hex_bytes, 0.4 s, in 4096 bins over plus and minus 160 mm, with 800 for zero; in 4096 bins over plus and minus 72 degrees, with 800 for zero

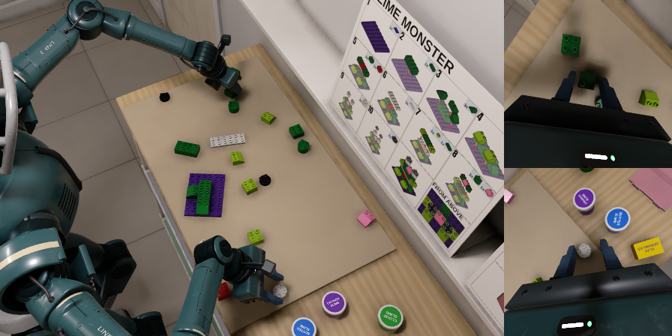R 14 1162 458, 60 80 -4, -6 -1 -100, 44. L -104 1196 1095, 26 91 33, 79 0 -62, 44. Base. Camera 1242, -3 83 56, 100 4 0

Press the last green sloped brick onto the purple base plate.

80080080080080080098C7C3803878800800800D54800800800
